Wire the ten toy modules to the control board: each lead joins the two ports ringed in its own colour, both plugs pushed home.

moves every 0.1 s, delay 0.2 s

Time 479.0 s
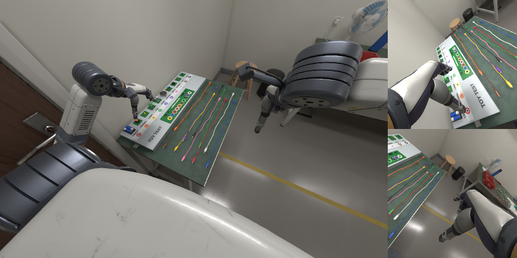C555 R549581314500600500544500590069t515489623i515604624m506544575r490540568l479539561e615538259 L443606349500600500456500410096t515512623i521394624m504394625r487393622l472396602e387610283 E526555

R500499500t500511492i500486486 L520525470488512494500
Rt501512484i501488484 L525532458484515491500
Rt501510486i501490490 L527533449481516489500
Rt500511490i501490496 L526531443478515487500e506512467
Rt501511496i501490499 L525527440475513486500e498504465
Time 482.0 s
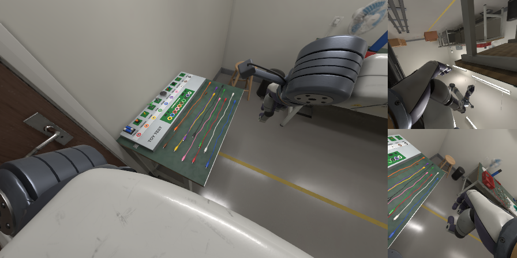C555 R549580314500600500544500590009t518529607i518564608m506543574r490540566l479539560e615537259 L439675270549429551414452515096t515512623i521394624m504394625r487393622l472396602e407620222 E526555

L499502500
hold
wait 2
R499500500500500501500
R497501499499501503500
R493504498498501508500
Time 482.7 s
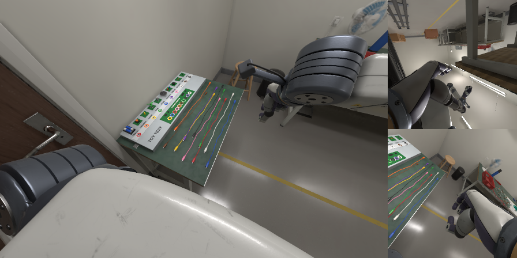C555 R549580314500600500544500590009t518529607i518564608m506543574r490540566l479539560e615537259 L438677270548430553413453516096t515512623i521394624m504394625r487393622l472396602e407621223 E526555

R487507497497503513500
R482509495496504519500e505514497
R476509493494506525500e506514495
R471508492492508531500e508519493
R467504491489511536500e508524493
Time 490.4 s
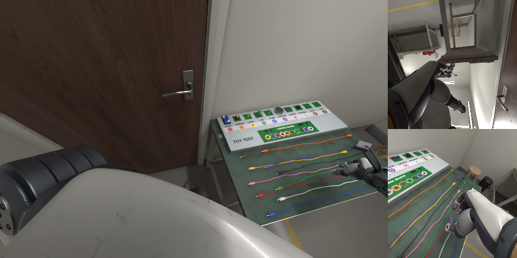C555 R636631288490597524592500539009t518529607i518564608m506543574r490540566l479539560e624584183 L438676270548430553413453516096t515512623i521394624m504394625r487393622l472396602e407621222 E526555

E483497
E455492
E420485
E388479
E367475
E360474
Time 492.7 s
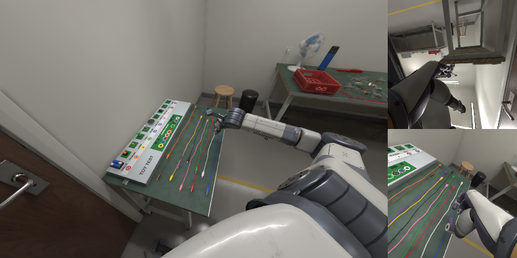C545 R527635377475597505520500598009t518529607i518564608m506543574r490540566l479539560e607588307 L430680204484430569437453438096t515512623i521394624m504394625r487393622l472396602e451625151 E470544

hold
hold
hold
hold
hold
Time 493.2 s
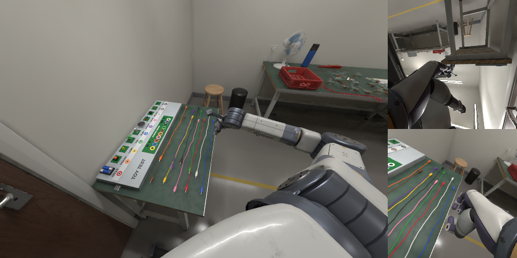C545 R527635377475597505520500598009t518529607i518564608m506543574r490540566l479539560e607588307 L430680204484430569437453438096t515512623i521394624m504394625r487393622l472396602e451625151 E470544

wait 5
R500497499
R498495496
R491493484500500499500
R481496470499499497500
R472502454499499495500
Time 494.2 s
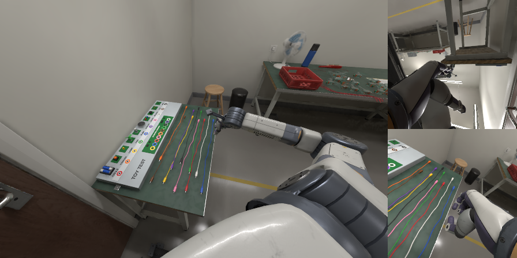C545 R527633376475597505520500598009t518529607i518564608m506543574r490540566l479539560e607588307 L430680203484430569437453438096t515512623i521394624m504394625r487393622l472396602e451624151 E470544

R466509444499499494500
R464515440499499493500
R465519441498499493500
R468522447498498494500
R473524455499499495500e468534496
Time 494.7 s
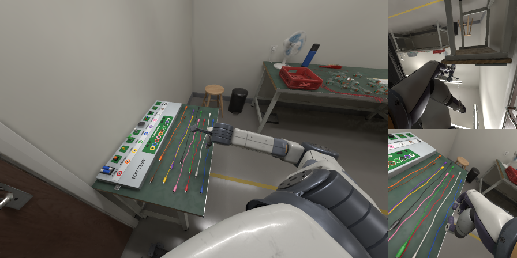C545 R511638349485599503518500598009t518529607i518564608m506543574r490540566l479539560e595605308 L430680204484430569437453438096t515512623i521394624m504394625r487393622l472396602e451624151 E470544

R481525468499499497500e478524494
R489524481e488514494
R496518491499500499500
R499510497
hold
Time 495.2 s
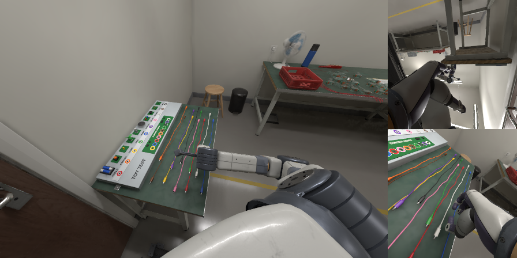C545 R503648335489599502517500598009t518529607i518564608m506543574r490540566l479539560e586616306 L430680204484430569437453438096t515512623i521394624m504394625r487393622l472396602e451624151 E470544

hold
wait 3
R495507497
R489515492
R482526487
R481531486
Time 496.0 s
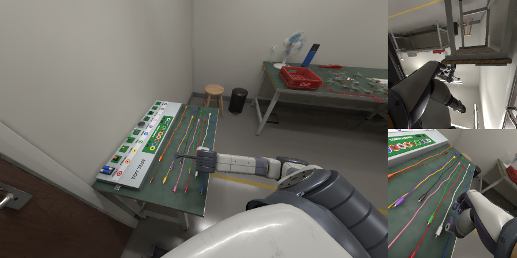C545 R501651334490599502517500598009t518529607i518564608m506543574r490540566l479539560e584618305 L430680204484430569437453438096t515512623i521394624m504394625r487393622l472396602e451624151 E470544

R487527490
R494516496
R497506500
R495502501
R490500502
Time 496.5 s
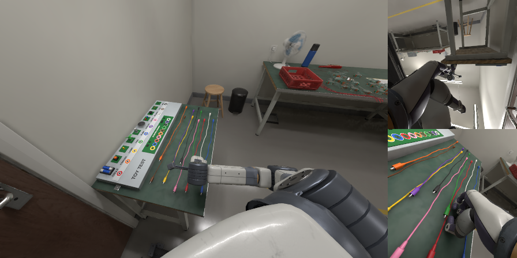C545 R495662330490599502517500598009t518529607i518564608m506543574r490540566l479539560e579624301 L430680204484430569437453438096t515512623i521394624m504394625r487393622l472396602e451624151 E470544

R485499503
R482498503
R483495503500497500500
R495486503500486500500e508487513
R507479503501473500500e534469518
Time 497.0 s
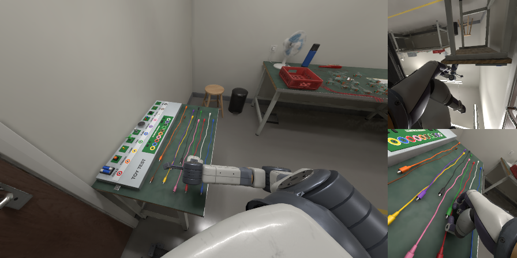C545 R489662331490599502517500599009t518529607i518564608m506543574r490540566l479539560e572626302 L430680204484430569437453438096t515512623i521394624m504394625r487393622l472396602e451624151 E470544

R516480504501462500500e552454519
R516485504500456500500e555446516
R514489503500455500500e550442513
R513490503500454500500
R513492503500454500500
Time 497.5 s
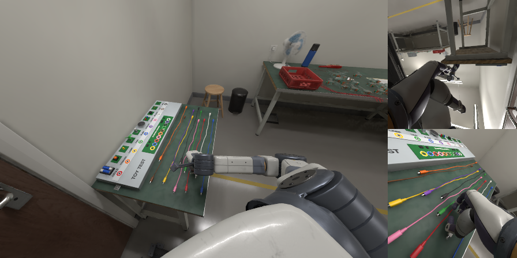C545 R493654333491600497465500594009t518529607i518564608m506543574r490540566l479539560e592606310 L430680204484430569437453438096t515512623i521394624m504394625r487393622l472396602e451624151 E470544

R513493503499455500500
R512494503499458500500
R510494504500463500500
R508496504500470501500
R506498503500478501500
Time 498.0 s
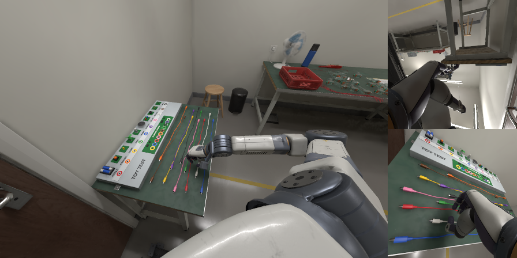C545 R499651333496600492415501552009t518529607i518564608m506543574r490540566l479539560e602587313 L430680204484430569437453438096t515512623i521394624m504394625r487393622l472396602e451625151 E470544

R504500501500487501500
R503502500
hold
hold
hold
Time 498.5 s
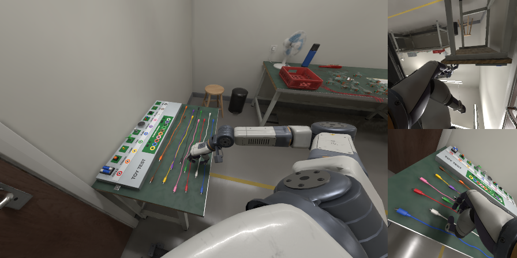C545 R502650334498600492402499521009t518529607i518564608m506543574r490540566l479539560e604582314 L430680204484430569437453438096t515512623i521394624m504394625r487393622l472396602e451624151 E470544

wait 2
R499504497497500500500
R498509494492501501500
R497515486482502504500
R496518481476503506500
R496523482478503505500
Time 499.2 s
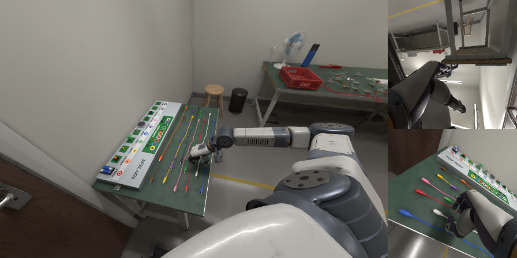C545 R501652333497599485403500522009t518529607i518564608m506543574r490540566l479539560e603583315 L430680204484430569437453438096t515512623i521394624m504394625r487393622l472396602e451624151 E470544

R497526488485502503500
R499520494492501501500
R500511498
hold
R500501500
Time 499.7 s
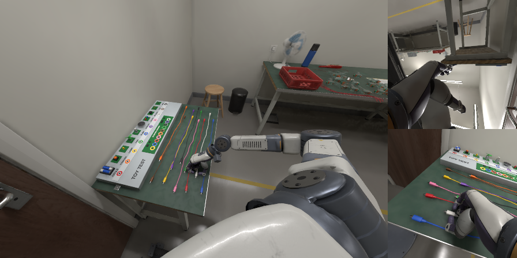C545 R500662325490591459403501526009t518529607i518564608m506543574r490540566l479539560e600590314 L430680203484430570437453438096t515512623i521394624m504394625r487393622l472396602e451624151 E470544

hold
Ri499501500
hold
Rt500505500i500495500
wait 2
Rt500502500i501495500
Ri501495500
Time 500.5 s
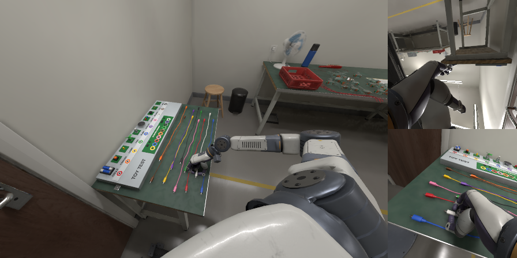C545 R500662325490591459403501526004t518533607i518560608m507543574r490540566l479539560e600590314 L430680204484430569437453438096t515512623i521394624m504394625r487393622l472396602e451624151 E470544

Rt500502500i501495500
Rt500500499i500499499
Rt500504497i500496497m500500497r500500498l500500498
Rt500508495i501493495r500500497l501500497
Rt500506497i501494497m500500497r500500497
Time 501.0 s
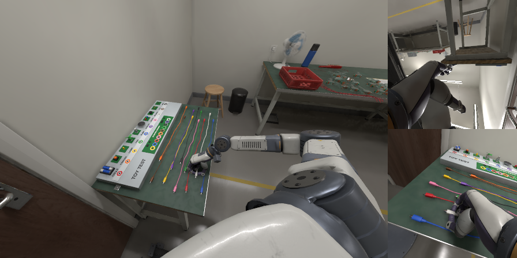C545 R500662325490591459403501526001t518534606i519557608m507543574r490540566l479539560e600590314 L430680204484430569437453438096t515512623i521394624m504394625r487393622l472396602e451624151 E470544

R500498500t501504499i501495499m500500497r500500497l501501497
R500495500t501503499i501496499m500500497r500500497
R497484505501500500500m500500497r500500497l500500498
R493470513503500500500m500500497r500500497l500500498
R487458526508500499500m500500497l500500498
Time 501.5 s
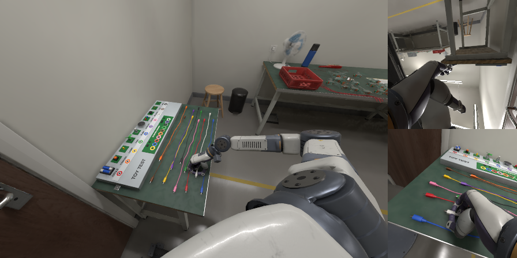C545 R500662325490591459403501526000t518535606i519556608m507543569r490540561l479540555e600590314 L430680204484430569437453438096t515512623i521394624m504394625r487393622l472396602e451624151 E470544

R481455538515500497500
R475458549521500495500m500501498r500501498l500501498
R472464555525500495500e473500523
R470471558528500494500e469502524
R470477559529500494500i500496497m500500499r499502499
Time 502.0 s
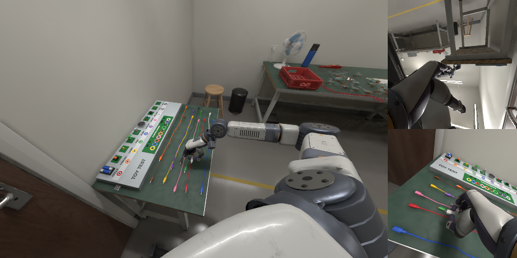C545 R492643342494598480403500526001t518535606i519556608m507544565r490541558l479541552e594587322 L430680204484430569437453438096t515512623i521394624m504394625r487393622l472396602e451624151 E470544

R469481560530500494500t500505498i500495497
R469486561530500494500t500506497i501494496m500501499l500501499
R469490561530500494500t500507497i501493496r500501499
R469493562531501494500t501508497i502492496
R468497563531501494500t501509496i502492495m500500499
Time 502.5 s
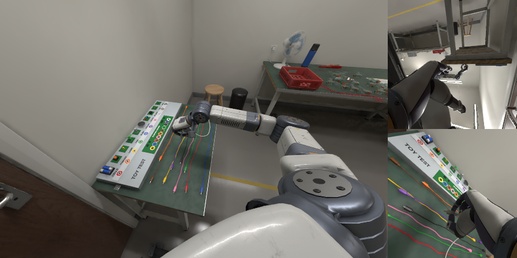C545 R478632373504596527403497525001t518535606i519556608m507545563r490543556l478542551e576590332 L430680204484430569437453438096t515512623i521394624m504394625r487393622l472396602e451624151 E470544

R468501562531500493500
R468506562531500493500i501491495e454512505
R468511563532500494500e451514501
R470517559530500494500
R474525552525499495500
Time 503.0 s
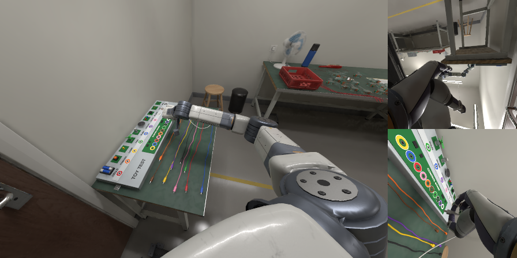C545 R463631406515570570403496525001t518535606i519556608m507545562r490543556l478542551e553595336 L430680204484430569437453438096t515512623i521394624m504394625r487393622l472396602e451624151 E470544

R480529539518499496500
R488531525510499497500
R494526512
R498518504
R500509500t501507497i501493496
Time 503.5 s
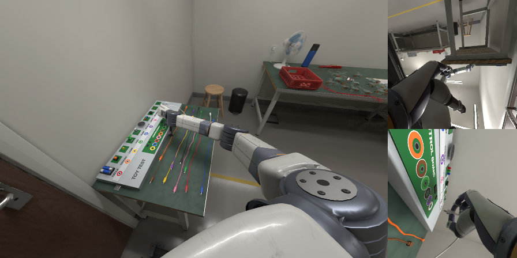C545 R453640427519544588403495523000t518535606i519556608m507545562r490543556l478542551e533602332 L430680203484430570437453438096t515512623i521394624m504394625r487393622l472396602e451625151 E470544

Rt501504498i501495497
Rt500503499i500496498
R500501500m500500501
Rl500500501
Rr500500501
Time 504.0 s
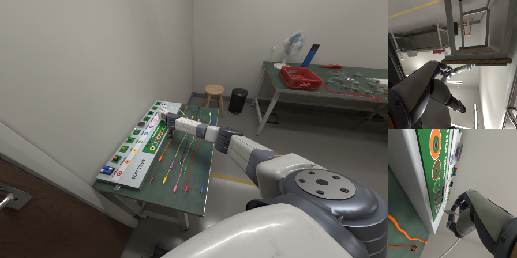C545 R453644427518544588403495523001t518535606i519556608m507545562r490543556l478542551e532603332 L430680204484430569437453438096t515512623i521394624m504394625r487393622l472396602e451625151 E470544

hold
hold
R500505500500500501500t501506497i501494496l501499500
R500511500t501508496i501493495
R500512500r500500499
R500509500t501509497i502492496l500500499
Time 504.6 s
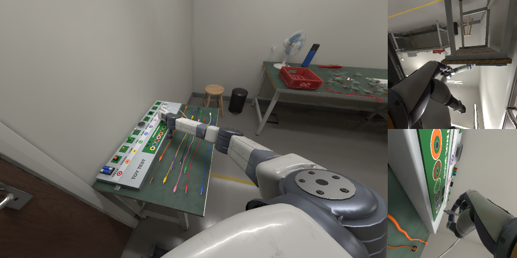C545 R453645427518544588403495523001t518535606i519556608m507545563r490543557l478541552e531604331 L430680204484430569437453438096t515512623i521394624m504394625r487393622l472396602e451625151 E470544

R500506500
R501506500
R501505500
R501506499
Rt502510495i501489493m500500499
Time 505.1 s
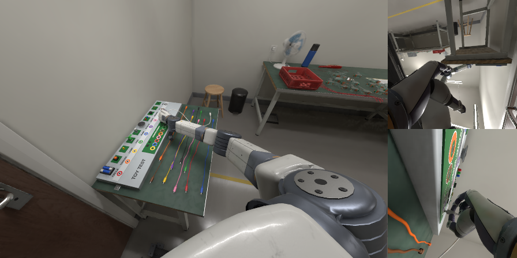C545 R453649428518544588403495522000t518536606i520556608m507545563r490543556l478541551e529605330 L430680204484430569437453438096t515512623i521394624m504394625r487393622l472396602e451625152 E470544

R501504500t502511494i501487492
Rt503513493i502486491
Rt503515491i502484489
Rt503517490i503483488
hold
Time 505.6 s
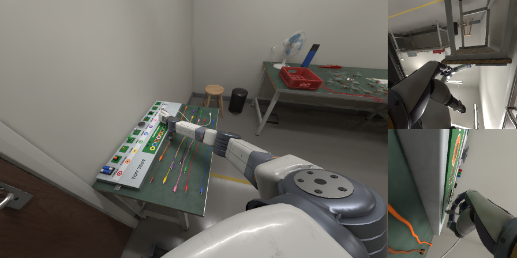C545 R453649427518544588403494522000t517536606i519556608m507545562r490543556l478541551e529606330 L430680204484430569437453438096t515512623i521394624m504394625r487393622l472396602e451625152 E470544

Rt503518489i504482487
R501504500t504522486i505479484
R501505500i505478483
R502507500t504523485
R502509500
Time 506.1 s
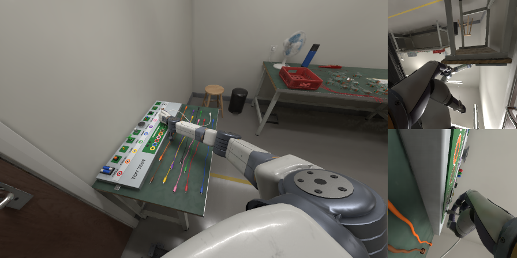C545 R453649427518544588403494522000t518536606i519556608m507545562r490543556l478541551e529606330 L430680204484430569437453438096t515512623i521394624m504394625r487393622l472396602e451625152 E470544

R503511501
R503512500
R503511500
R503512500
R503513501
